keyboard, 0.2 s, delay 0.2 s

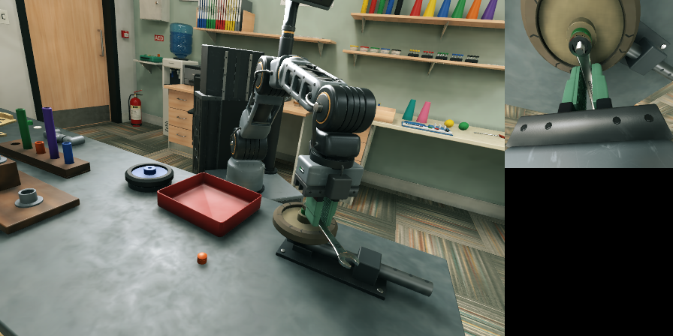R 147 250 425, 0 100 -1, 98 0 21, 12. Base. Camera 366, 4 38 92, 99 -11 0

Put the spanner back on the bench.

> r10 x12
